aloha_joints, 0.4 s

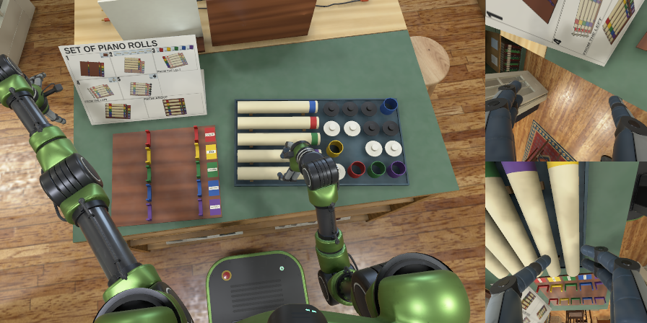R joints -9 -4 135 2 -84 -157, 466 -118 111, 10 30 -95, -99 14 -6, 45, tips 0 -32 145, 12 30 147, -12 30 147. L joints 31 71 27 1 -109 -15, 745 585 196, 49 8 -87, -83 -26 -49, 126, tips 0 75 145, 12 -74 147, -12 -74 147. Torso joints 608. Base. Camera 159 47 1194, 30 -3 -95, -12 -99 0
[0.536, 1.245, 0.467, 0.009, -1.904, -0.266, 1.00, 0.000, 0.075, 0.145, 0.012, -0.074, 0.147, -0.012, -0.074, 0.147, -0.152, -0.072, 2.359, 0.032, -1.472, -2.736, 0.36, 0.000, -0.032, 0.145, 0.012, 0.030, 0.147, -0.012, 0.030, 0.147, 0.608, 0.000, 0.000, 0.000]

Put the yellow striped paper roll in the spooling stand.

[0.535, 1.247, 0.462, 0.009, -1.901, -0.266, 1.00, 0.000, 0.075, 0.145, 0.012, -0.074, 0.147, -0.012, -0.074, 0.147, -0.170, -0.176, 2.251, 0.025, -1.250, -2.737, 0.36, 0.000, -0.032, 0.145, 0.012, 0.031, 0.147, -0.012, 0.031, 0.147, 0.608, 0.000, 0.000, 0.000]
